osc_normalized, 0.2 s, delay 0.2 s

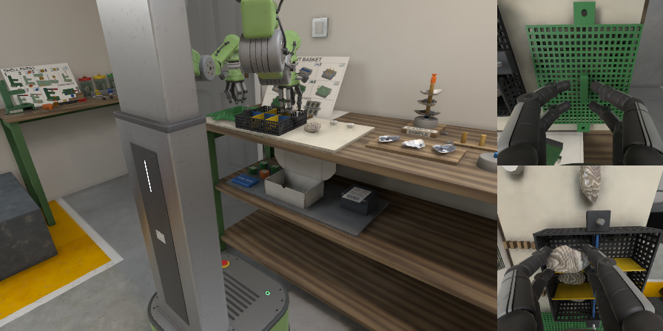R 503 36 890, 0 0 -100, -100 -4 0, 47, tips 18 -52 150, 18 11 156, -18 13 156, -18 -51 149. L 514 363 890, 0 0 -100, 4 100 0, 30, tips 18 23 146, 18 -23 146, -18 -23 146, -18 23 147. Base. Camera -502 -716 1180, 65 65 -40, 69 -72 -6

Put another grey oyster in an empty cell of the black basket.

[0.000, 0.000, -0.110, 0.000, 0.000, 0.000, 0.28, 0.000, 0.000, 0.000, 0.000, 0.000, 0.000, 0.000, 0.000, 0.000, 0.000, 0.000, 0.000, 0.000, 0.000, 0.000, 0.000, 0.000, 0.000, 0.53, 0.000, 0.000, 0.000, 0.000, 0.000, 0.000, 0.000, 0.000, 0.000, 0.000, 0.000, 0.000, 0.000, 0.000, 0.000]
